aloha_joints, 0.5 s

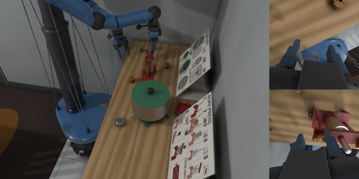R joints -44 40 59 0 -98 7, 511 187 224, 0 0 -100, 60 -80 0, 48. L joints -16 -31 119 0 -67 -1, 319 150 104, 33 -10 -94, -28 -96 0, 64. Torso joints 830. Base. Camera 1048 -928 1083, -36 60 -71, 86 51 0
[-0.272, -0.539, 2.073, 0.007, -1.176, -0.018, 0.68, -0.764, 0.694, 1.030, -0.004, -1.713, 0.122, 0.51, 0.830, 0.000, 0.000, 0.000]

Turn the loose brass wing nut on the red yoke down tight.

[-0.267, -0.539, 2.072, 0.010, -1.175, -0.024, 0.68, -0.808, 0.576, 1.233, -0.007, -1.805, 0.075, 0.51, 0.830, 0.000, 0.000, 0.000]
